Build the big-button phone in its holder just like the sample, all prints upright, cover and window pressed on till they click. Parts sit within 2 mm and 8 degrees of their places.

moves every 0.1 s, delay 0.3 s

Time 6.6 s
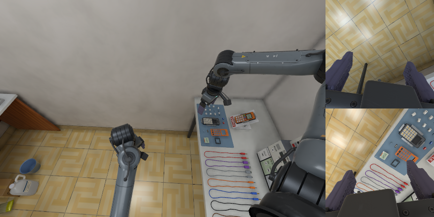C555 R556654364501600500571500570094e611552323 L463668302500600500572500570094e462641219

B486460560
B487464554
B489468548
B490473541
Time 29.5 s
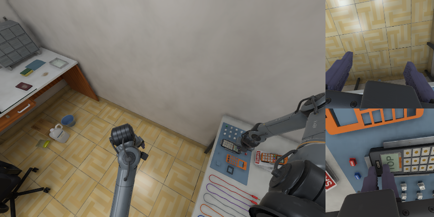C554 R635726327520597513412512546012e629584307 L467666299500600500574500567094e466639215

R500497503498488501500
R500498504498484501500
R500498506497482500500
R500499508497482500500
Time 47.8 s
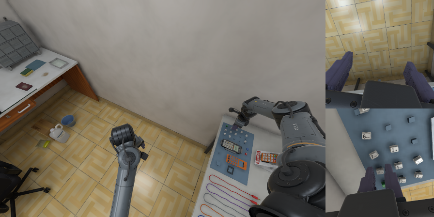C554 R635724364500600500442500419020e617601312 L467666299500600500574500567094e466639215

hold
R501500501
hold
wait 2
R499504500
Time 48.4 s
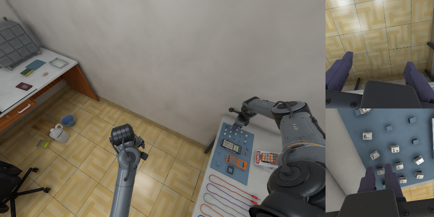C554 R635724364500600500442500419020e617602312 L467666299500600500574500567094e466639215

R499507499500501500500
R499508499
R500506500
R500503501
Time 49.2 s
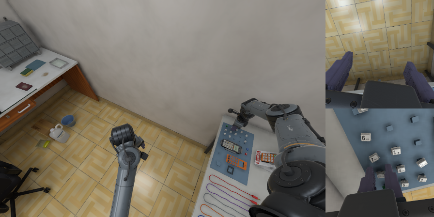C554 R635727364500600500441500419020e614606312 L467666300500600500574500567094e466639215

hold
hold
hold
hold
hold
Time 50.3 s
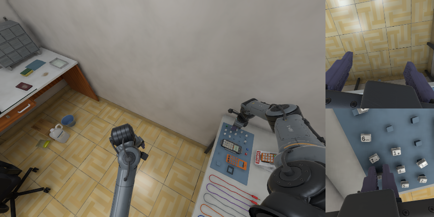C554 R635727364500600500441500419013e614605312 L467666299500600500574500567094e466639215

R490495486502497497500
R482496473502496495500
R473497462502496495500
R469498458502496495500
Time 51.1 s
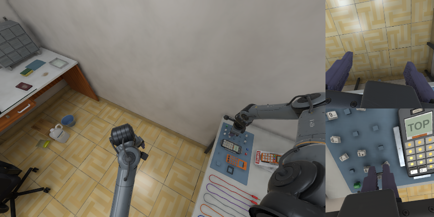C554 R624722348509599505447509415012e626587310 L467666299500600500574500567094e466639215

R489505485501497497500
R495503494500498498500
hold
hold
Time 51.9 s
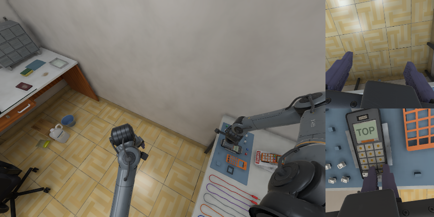C554 R611724332519598509456517412012e626587309 L467666299500600500574500567094e466639215

R500504500
R499502500
R498501500
hold
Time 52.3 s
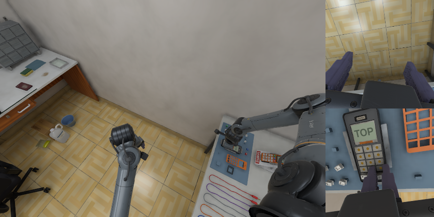C554 R612726331518598509456517412012e626589309 L467666299500600500574500567094e466639215

R499500499
hold
hold
R499500500500500500500
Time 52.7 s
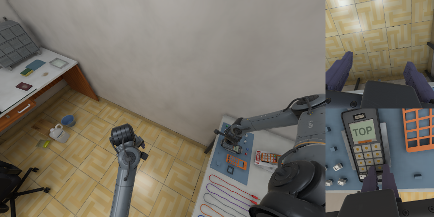C554 R611726331519598509456517412012e626590309 L467666299500600500574500567094e466639215

hold
R499500500500500500510
R499500499500500500508
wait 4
R501499501
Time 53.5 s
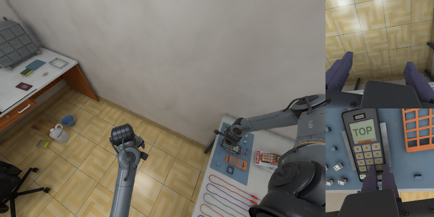C554 R611726331519598510456517412016e626590309 L467666300500600500574500567094e466639215

R501496501
R501492501
R505493505499498501500
R511495511498496503500
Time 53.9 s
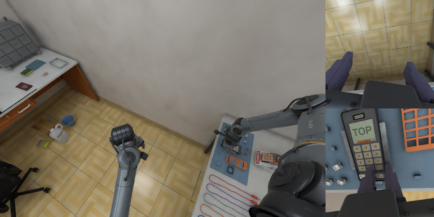C554 R611726331519598510456517412020e626589309 L467666299500600500574500567094e466639215

R521497519498496504500
R529497526498496504500
R532497529497495504500
R532498530497494504500
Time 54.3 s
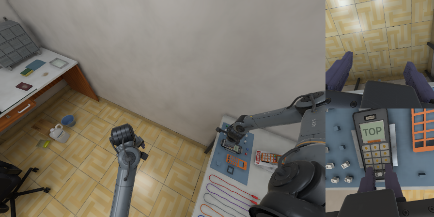C554 R614723334516598508459514410020e627586309 L467666299500600500574500567094e466639215

R532500529497495505500
R532501529497495505500
R531501528498495504500
R527502526498495504500
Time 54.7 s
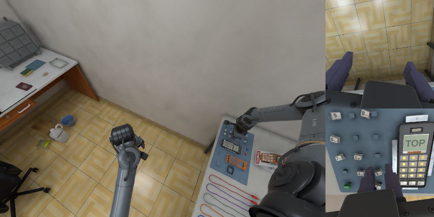C554 R629722347509599505465508407020e627586309 L467666300500600500574500567094e466639215

R520503518498496503500
R511503511498497502500
R505501505499498501500
R502500502
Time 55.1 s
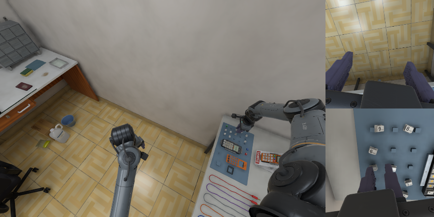C554 R641723359501600501472502404020e623595310 L467666299500600500574500567094e466639215

R502500500
hold
hold
hold
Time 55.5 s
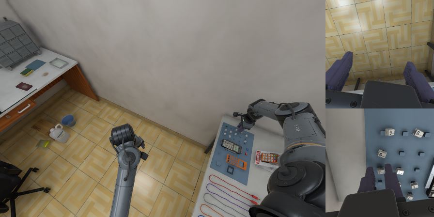C554 R644724361500600500474500403020e619601310 L467666299500600500574500567094e466639215

R500504500
R500508499500501500500
R499508499
R500506500
R500504501
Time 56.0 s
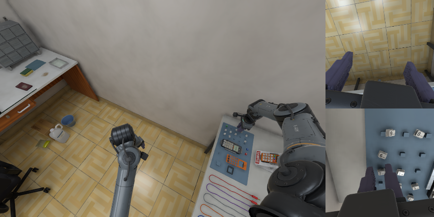C554 R644725361500600500474500403020e619602310 L467666300500600500574500567094e466639215

hold
R500501500
R501501500500500500489
R500500500
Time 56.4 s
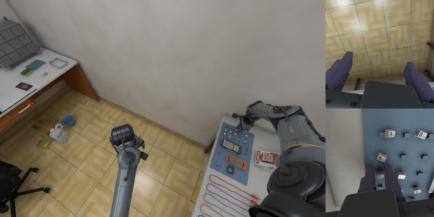C554 R643727361500600500473500404020e616606310 L467666299500600500574500567094e466639215

hold
hold
hold
hold
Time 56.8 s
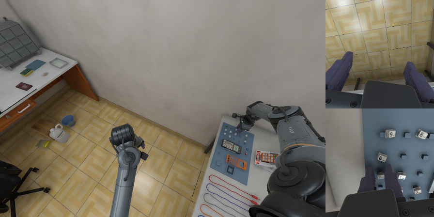C554 R643727361500600500473500404020e616606310 L467666299500600500574500567094e466639215

hold
R500498500500500500497
R500496500500500500497
R501493500500500500497
R499491499500500499497
R495493495501502498505
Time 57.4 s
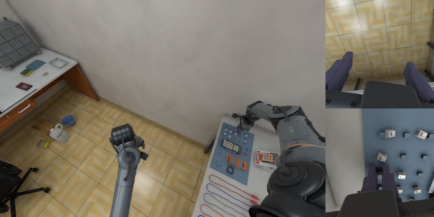C554 R643727361500600500473500404013e617605310 L467666299500600500574500567094e466639215

R490495490502504497500
R480496481503505496500
R472496474503506495500
R468498471503506495500
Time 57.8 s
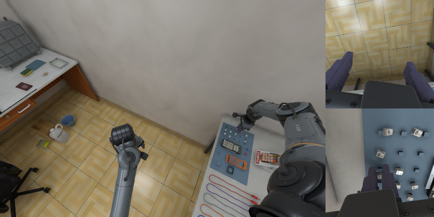C554 R643724360502600501472501404013e621599310 L467666300500600500574500567094e466639215

R467499470503506496500
R469500471504506496500
R473502474503506495500
R480504481502505495500
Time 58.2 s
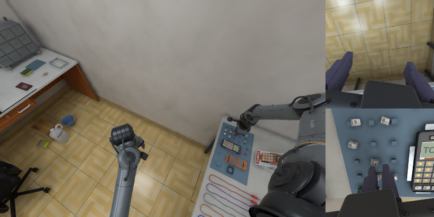C554 R632722350509599505464508407012e627587309 L467666300500600500574500567094e466639215

R487505489502504497500
R495503495501502498500
hold
hold
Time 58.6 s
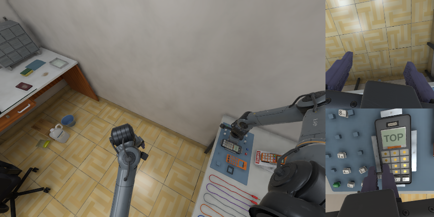C554 R620723339517598509457516411012e627586309 L467666299500600500574500567094e466639215

hold
R500504500
R500507500
R500506500
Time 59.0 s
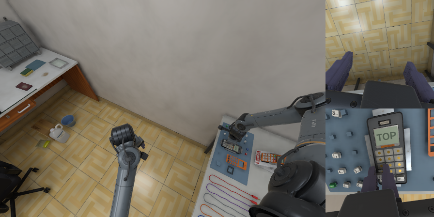C554 R618724337519598510456517412012e627587309 L467666299500600500574500567094e466639215

R500503500
R499501500
R498501500
hold
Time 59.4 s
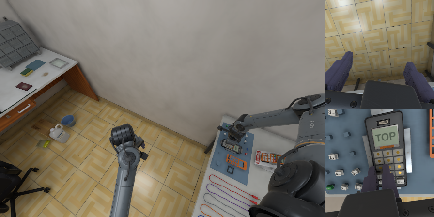C554 R618726337519598509456517412012e626589309 L467666299500600500574500567094e466639215

R499500499
hold
hold
hold
hold
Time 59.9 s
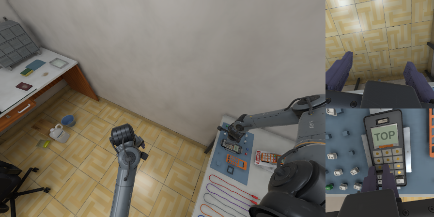C554 R618726337519598510456517412012e626589309 L467666299500600500574500567094e466639215

hold
R499500499
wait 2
R499501499500500501510
R499501499500500501508
hold
R499500499
R500497500
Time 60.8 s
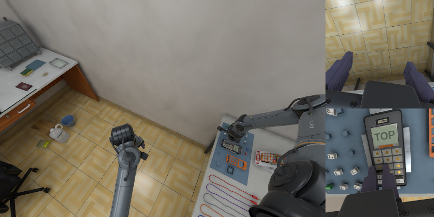C554 R618726337519598510456517412012e626589309 L467666300500600500574500567094e466639215

R501493501
R502492501500497499500
R505494501499491498500
R511497500498487497496
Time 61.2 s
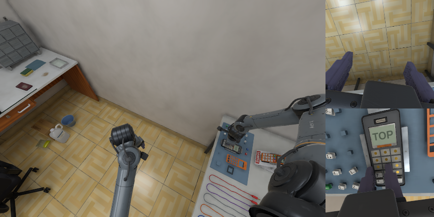C554 R617726337518598510456517412020e626589309 L467666299500600500574500567094e466639215

R517498501498484496500
R520498502498482496500
R521498502498482496500
R521498502498482496500
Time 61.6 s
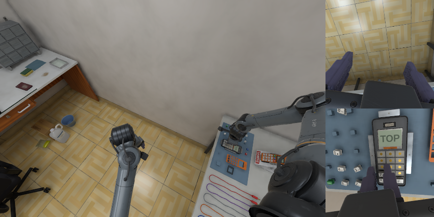C554 R620723337520597511467517407016e627586309 L467666299500600500574500567094e466639215

R520499502498482496500
R520500502498482496500
R520500502498482496500
R521500502498482496500
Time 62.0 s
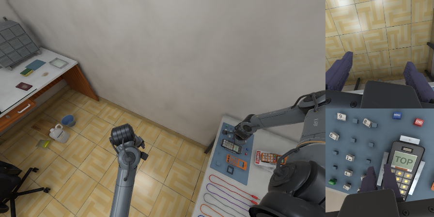C554 R629723338523596513495515401016e628584309 L467666299500600500574500567094e466639215

R520500502498482496500
R520501502498482496500
R520502502498482496500
R516501502498486497500
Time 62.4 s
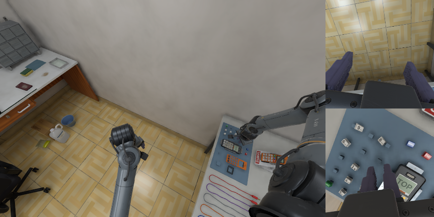C554 R638723339524596517524511403016e629583308 L467666299500600500574500567094e466639215

R510500500499492498500
R505500501500495499500
R503501500499496499500
R503501500499497499500
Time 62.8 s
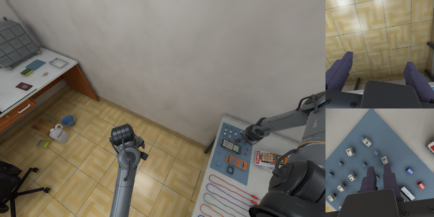C554 R646723340525595520548506413016e629584308 L467666299500600500574500567094e466639215

R503501501500497499500e496500504
R503500501500496499500e495499505
R502501501500496499500e494500506
R504501499499496499500e494500506
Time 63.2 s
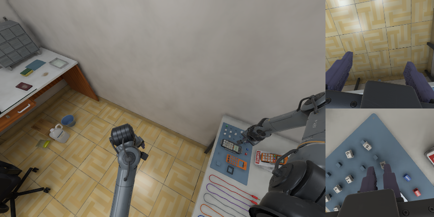C554 R648723340525595520554504416016e629584307 L467666299500600500574500567094e466639215

R504500500499496499500e494499506
R505500501500495499500e492501508
R505501502500493499500e490502509
R505501502499493498500e491503508
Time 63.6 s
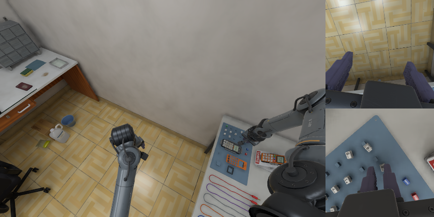C554 R650724340525594521559503419016e627584310 L467666299500600500574500567094e466639215

R504501501499495498500e494502505
hold
R501500499
hold
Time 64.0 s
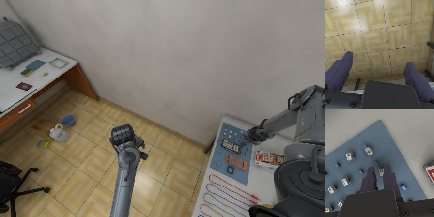C554 R652724340525594523566501425016e623585313 L467666299500600500574500567094e466639215

hold
hold
R500505499500498500500
R499509499500497500500
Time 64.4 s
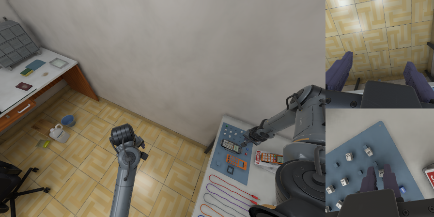C554 R652724340525594523567500426016e622585314 L467666299500600500574500567094e466639215

R498509499500498500500
R499507499500499500500
R500505500e499505499
Re503503497
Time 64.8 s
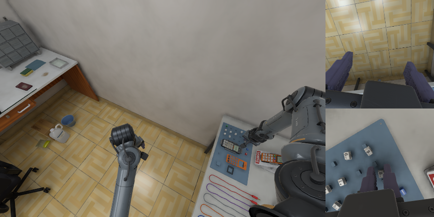C554 R652727340525594524569500428016e621587315 L467666299500600500574500567094e466639215

R501501500
hold
hold
R500500499500500500491
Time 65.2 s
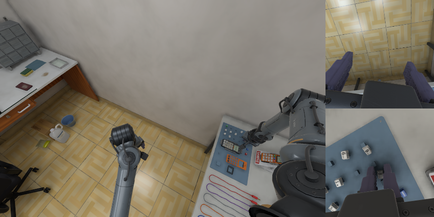C554 R652729340525594524570500428016e620589315 L467666299500600500574500567094e466639215

hold
hold
hold
hold
R500503500500500500504
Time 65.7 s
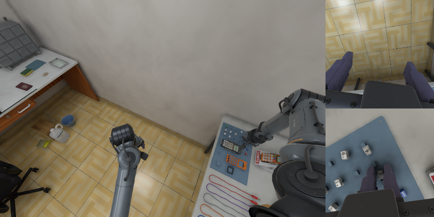C554 R652729340524594524570500428016e620589314 L467666299500600500574500567094e466639215

hold
hold
hold
hold
R499500500
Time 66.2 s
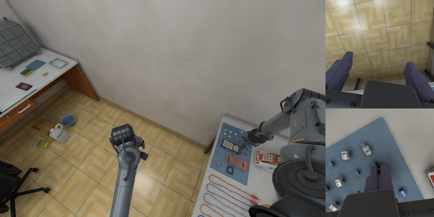C554 R652728340524594524570500428005e621589314 L467666300500600500574500567094e466639215

R499497500
R500496501
R500495501e499496502
hold
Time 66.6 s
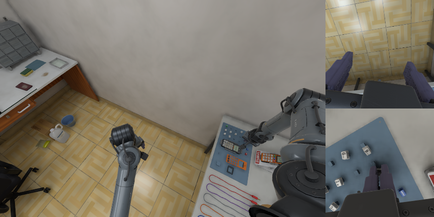C554 R652728340524594524570500428008e621589314 L467666299500600500574500567094e466639215

hold
hold
hold
hold
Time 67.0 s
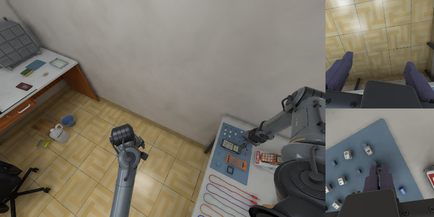C554 R652727340524594524570500428008e621587314 L467666300500600500574500567094e466639215

hold
R500500501
hold
R500500501
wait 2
R501498500503504496508
